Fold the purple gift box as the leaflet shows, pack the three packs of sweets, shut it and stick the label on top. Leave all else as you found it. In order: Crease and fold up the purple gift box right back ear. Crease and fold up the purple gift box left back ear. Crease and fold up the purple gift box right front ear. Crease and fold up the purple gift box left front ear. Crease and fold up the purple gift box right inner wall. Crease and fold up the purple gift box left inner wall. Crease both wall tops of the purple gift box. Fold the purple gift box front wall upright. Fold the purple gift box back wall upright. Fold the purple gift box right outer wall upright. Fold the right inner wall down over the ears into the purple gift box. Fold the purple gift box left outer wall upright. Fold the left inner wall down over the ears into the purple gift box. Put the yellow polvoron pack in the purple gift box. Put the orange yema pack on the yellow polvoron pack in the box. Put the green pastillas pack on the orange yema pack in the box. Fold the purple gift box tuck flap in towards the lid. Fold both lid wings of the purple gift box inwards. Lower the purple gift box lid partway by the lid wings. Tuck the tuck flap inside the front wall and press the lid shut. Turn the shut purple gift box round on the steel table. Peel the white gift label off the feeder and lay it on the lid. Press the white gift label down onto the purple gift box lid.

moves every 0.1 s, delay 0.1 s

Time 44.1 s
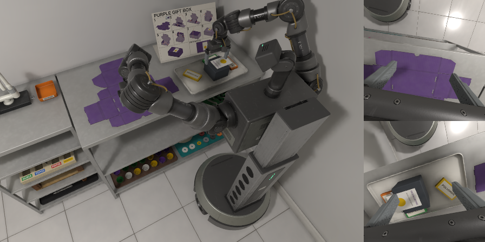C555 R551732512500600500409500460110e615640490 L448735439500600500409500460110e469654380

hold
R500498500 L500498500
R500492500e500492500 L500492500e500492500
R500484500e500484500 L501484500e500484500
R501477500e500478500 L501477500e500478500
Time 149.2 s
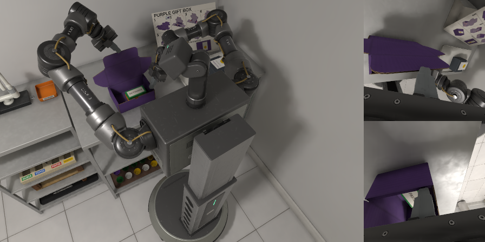C555 R462756481462590478550501414000e545677515 L427703492543586526575449543000e393647409

L511520479
L511526480
L509533483
L506535488
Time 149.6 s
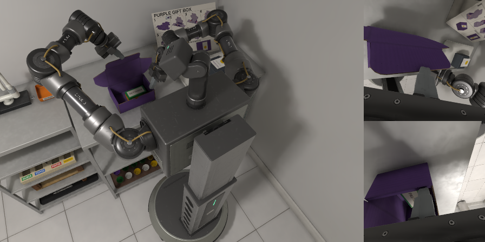C555 R462755481461590479550501413000e545677515 L432707484543586526575449543000e386651404

L503533494
L500532499
L497531504
L495529507
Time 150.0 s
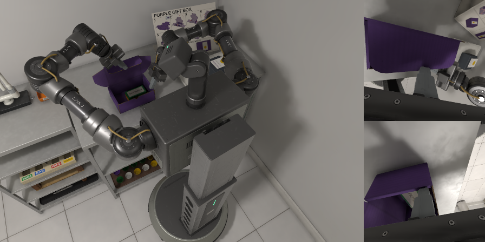C555 R462756481462590478550500414000e545677515 L434720480544586526575449543000e382658403

L494525510
L494519511
L493514511
L495510509
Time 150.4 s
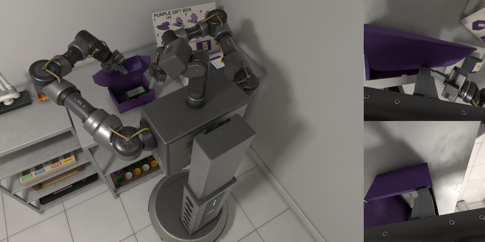C555 R462756481462590478550500414000e545677515 L432730484544586525575450543000e382664406

hold
hold
L499501501
hold
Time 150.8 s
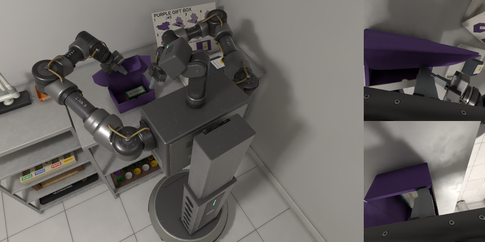C555 R462756481462590478550500414000e545677515 L431732486543586525575450543000e383665407

L500500500
L503493494
R500503501 L506484488
R500498501 L507475486e498483489
R502491502501498500500 L507469487e501477489
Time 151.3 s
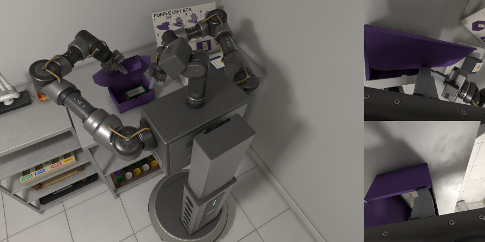C555 R462755481462590478550500414000e545677515 L432728482543586525575450543000e382664406

R509483509508486499500 L504461492
R518480516516473498500 L498458495
R521480520520466499500 L476471491502500501500
R521482521521464501500e510468494 L452489484505500503500
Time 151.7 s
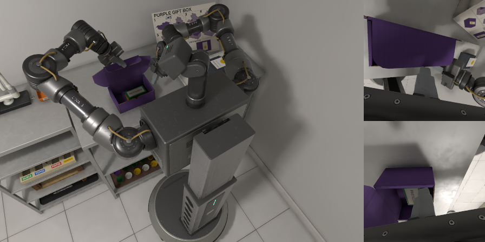C555 R466749485468593482570511429000e546670514 L433713479543586526575450543000e383654401

R518484521521464503500 L436501479506500503500
R515484521520464506500 L433506478506501503500
R514485521519464508500 L436513483506500504500
R514486523518465510500 L441522490506500504500
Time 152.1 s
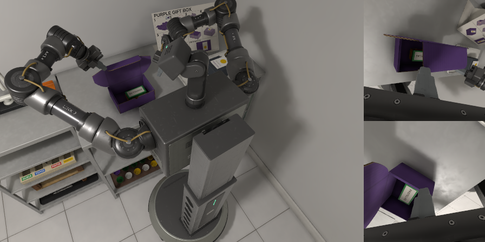C555 R473742494468594493593530478000e552660513 L407713471539586533577450539000e375654386

R511487525518465512500e536498501 L447534498507500504500
R504487529517465512500 L452543504507500504500
R488489536515469512500 L469542509505500504500
R475492541511474511500 L486535512504500503500
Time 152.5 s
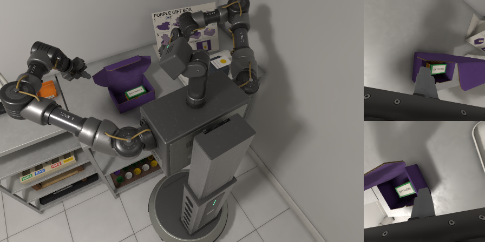C555 R476737505454589497584544531000e566658514 L387727470535585541580451534000e369663378

R472495539507482508500 L498521510
R476497530504489505500 L501508505
R485498516502494503500
hold
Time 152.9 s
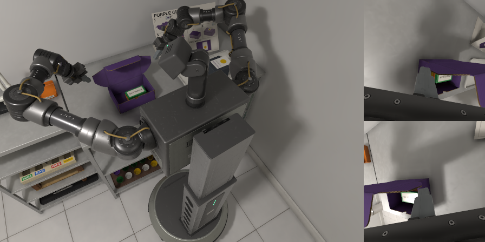C555 R465735519447584492569548553000e564662515 L385735473533584543581452533000e368668380

hold
hold
hold
R496500500 L503500503500499500500e501497501
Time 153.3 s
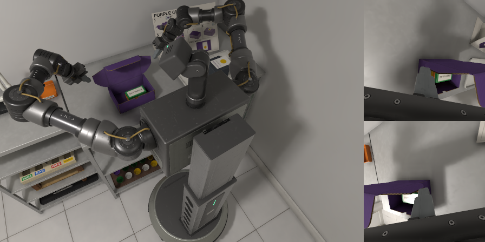C555 R465735519446584492568549554000e563663515 L385735473533584543581452533000e368668380

R492500499 L506500505e502497503
R492500498e491495498 L507500506501499500500
R494500497e494497499 L506501503
R498501495e498499500 L506501499500500500500
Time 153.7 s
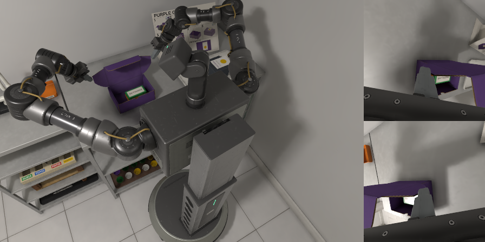C555 R462735519446584492568549554000e561663515 L387735475532584544581451534000e369668381

R501502492 L507502495
R502503489 L508503493
R502503487 L510503492
R502503482 L515503489
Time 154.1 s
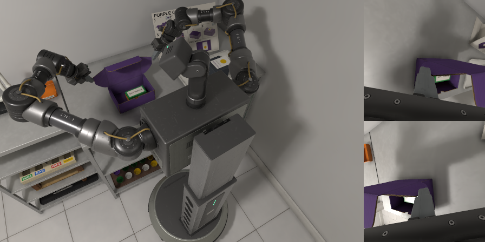C555 R463735516446584493569549554000e561662515 L389735472532584544581452534000e368668379

R501503477 L519503487
R498502472 L525502487
R493502470 L529502490
R488501470 L532501495
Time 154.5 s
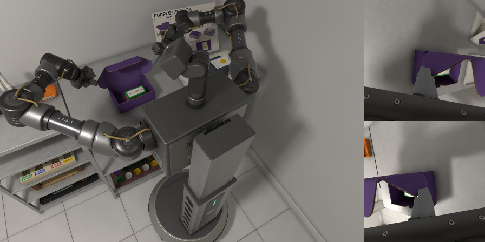C555 R464735506446584493569548554000e562662514 L397735467532584544581452534000e367668375

R484500471 L533500498
R480502474 L532501503
R480503479e475496496 L528503506
R487503488e483497497 L517503505
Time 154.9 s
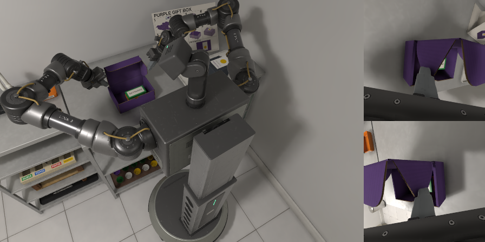C555 R458735495446584493568549554000e555661514 L410735467532584543581452534000e367668377

Re494499499 L507501503
hold
R500500500
hold
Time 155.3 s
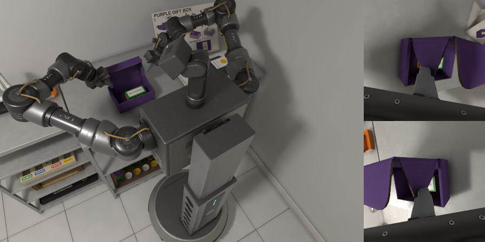C555 R456736493446584493569549554000e551660513 L413736468532584543581452534000e368669380

hold
R508498508 L489498497
R517497517 L477497495e497496487
R523497526 L466498494
R523499530 L464499496
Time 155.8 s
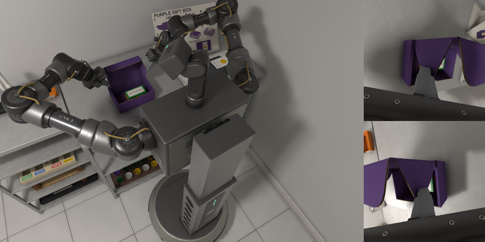C555 R459735497446584492568549554000e555660513 L408735467532584543581451534000e367668377

R514500530 L468500504
R501500527500501500500 L477499514500499500500
R484496519500505500500 L491497524500496500500
R474493512500508500500 L504493528500492500500
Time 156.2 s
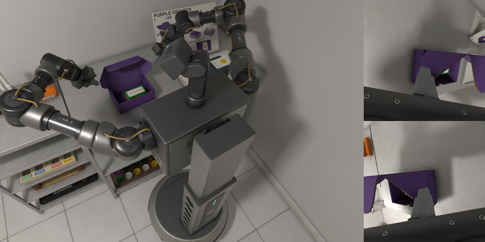C555 R464735508446584493569549554000e562662514 L396734468532584544580451534000e367668375

R473492505501509500500 L509491525500491500500
R480493503501507499500 L508492518500492501500
R489495501500504500500 L505496510
hold
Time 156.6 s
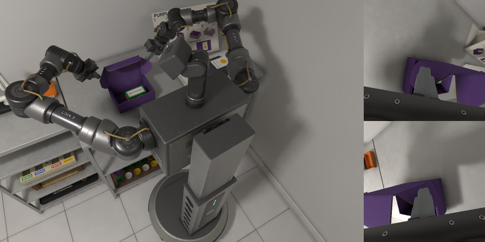C555 R454732511446584499574548547000e553660513 L397732478528584547576451543000e370667383

hold
hold
R500500499
hold
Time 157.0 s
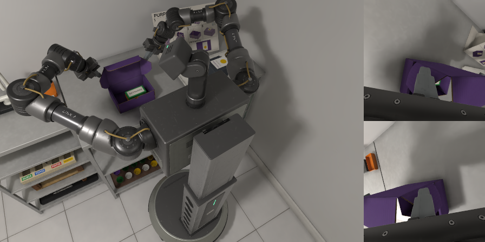C555 R453732512446584499575549545000e552660513 L398731479527584547576452543000e370666385

hold
hold
R500500499
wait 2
R500499500
hold
R497500499 L503499501
R492500495501500500500e491495497 L508499503
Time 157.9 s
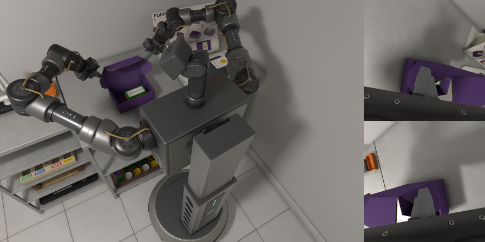C555 R453731511446584499575549545000e552660513 L398731479527584547576452543000e370666384

R489500493 L511500505
R490499494 L511500505
R491499495 L510500505
R493499496 L508500504
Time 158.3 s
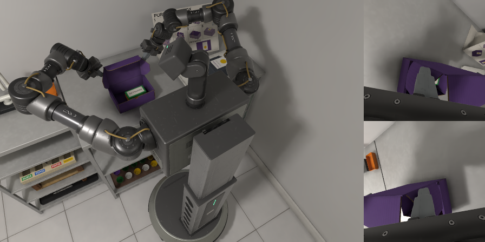C555 R450731509446584500575548546000e548659512 L401731480526584547576452543000e371666387

R497500494 L508501499
R503502488 L510503491501500499500
R508506480 L513507482
R512511474 L515511475e494504486
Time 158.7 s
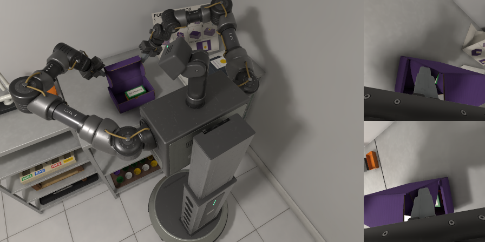C555 R449732507446584500575548546000e547659512 L404732480526584547576452543000e371667386

R514516472 L516517473
R514522473 L516522474
R512527475 L515527477
R511530478 L513530480
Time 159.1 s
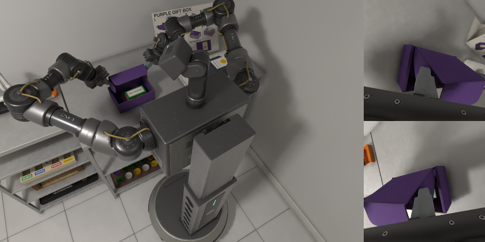C555 R455737496446584500575548546000e550661513 L410737470527584548576451543000e368669380

R508531483 L510531484
R506529488e496517503 L508529489
R504522492 L505522493
R502511496 L503511497
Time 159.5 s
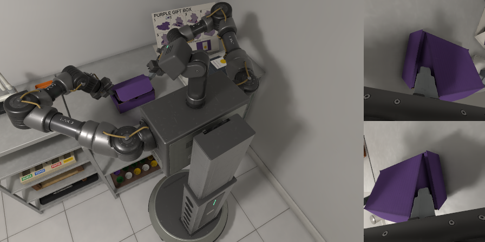C555 R459749489446584500575548546000e549668515 L414749463527584548576451543000e366677377

hold
hold
hold
hold
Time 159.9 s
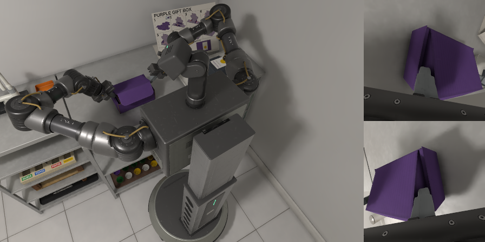C555 R460752489446584500574548546000e549670515 L415752462527584548576451543000e366678377

R500495502 L498495500
R502489505 L495490501
R504482510 L490482502
R507477511499500499500 L485478504499501499500e501484495
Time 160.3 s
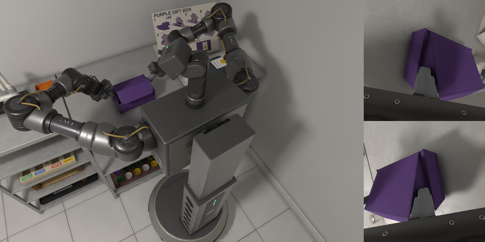C555 R460749490446584500574548546000e550669515 L413749462527584547576451543000e366677376

R511467495493497497500 L483474515493504496500
R513459475487493494500 L486471527487507492500
R509457462485491493500 L498471536485508491500
R500463460486492493500e490475490 L511477537488507492500
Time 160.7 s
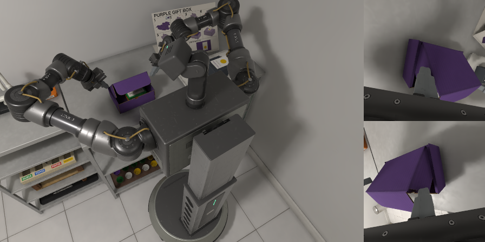C555 R464735485451586487575549545000e555661514 L407738469536586536575450544000e368670381

R480478463491495495500e470483490 L528488532493505495500
R461492467e454492489 L538496525497502498500
R458501473e453500489 L537501518
R466502481499500500500e464501490 L529502514
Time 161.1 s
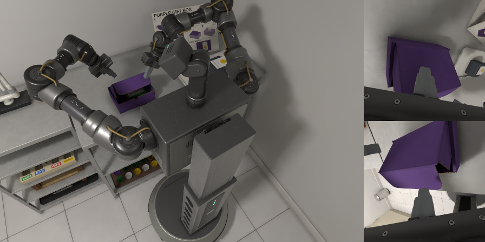C555 R455728471457587476575549544000e545654509 L419734482544586525574450544000e378665400

R482501490 L518500508
hold
R500500500
R500500500 L499500500
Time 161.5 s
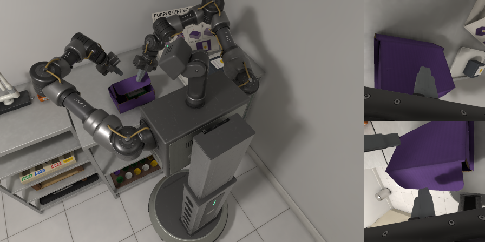C555 R449728467457587475575550544000e536654506 L425734485543586525574450544000e381666405

hold
hold
hold
hold
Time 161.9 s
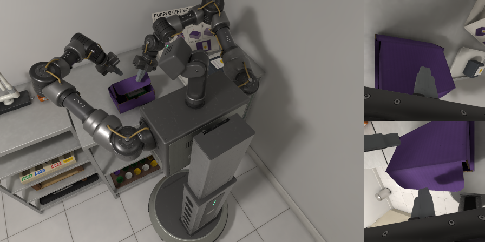C555 R448728467457587475575550544000e536654506 L424734485544586526574449544000e381666405

R501499501
hold
hold
hold
R501513498 L506508490
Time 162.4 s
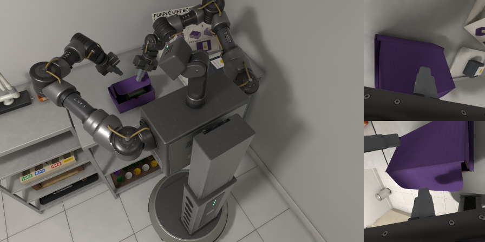C555 R449728467457587475575550544000e536654506 L424734485544586526574449544000e381666405

R502526496 L511515483500500501500
R500529499 L509513485
R497523504 L504506493
R497521506 L503505495
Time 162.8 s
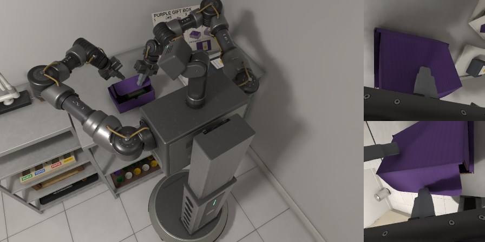C555 R449736467457587475575550544000e534659508 L427738481543587526575450544000e379668403

R498522504 L504507494
R499524502 L505510492
R500523501 L505512492
R501521500 L504513493
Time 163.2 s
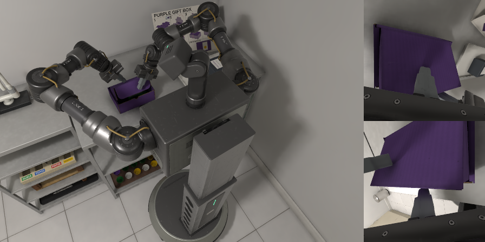C555 R448745468457587475575550544000e533666509 L429741478543587526575450544000e378670402

R501518498 L504512494
R502515497e498507501 L503511495
R503513496 L502511496
R506506493 L502513496
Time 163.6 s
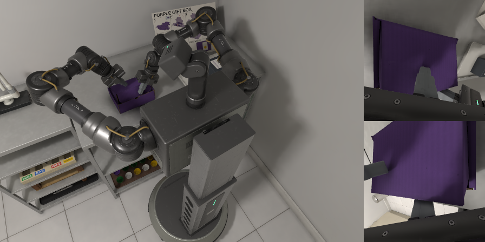C555 R448752467457587475575550544000e531671510 L430745476543587526575450544000e377673401

R509497489 L503516495
R518489490 L502518496
R527484493 L502519497
R535483500 L501518498
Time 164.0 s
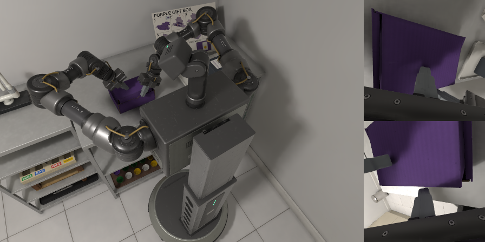C555 R453752464457587475575550544000e533670511 L431751474543587526575450544000e376677401

R537484505 L500515500
R525489505 L500509500
L500504500
R500500500
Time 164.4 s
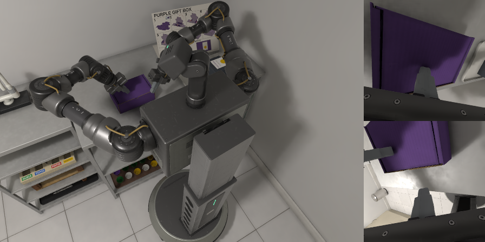C555 R466746465456586475575550544000e546666513 L432756474543587526575450544000e375680401

hold
hold
hold
hold
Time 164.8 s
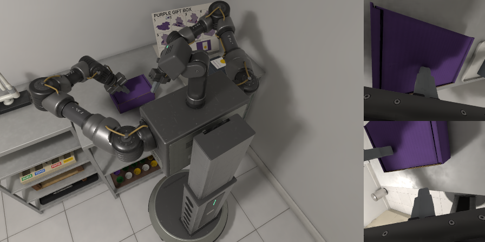C555 R466746465457587475575550544000e546666513 L432756474543586526575450544000e375681401

R499501501
hold
hold
hold
R499504504501500498500 L497492502e502490501
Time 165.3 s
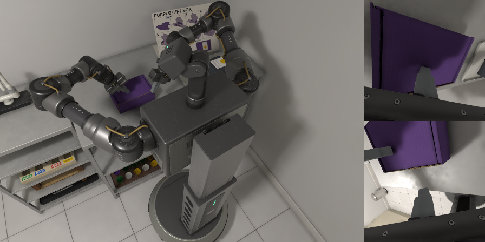C555 R466746465457587475575550544000e546666513 L432756474543586526575450544000e375681401

R499509507502500496500 L491483506499500501500
R499514509503499495500e488499497 L476483516499500502500
R499518510503499495500e487501497 L462492524498500504500
R499520510503499496500 L455498529497499504500
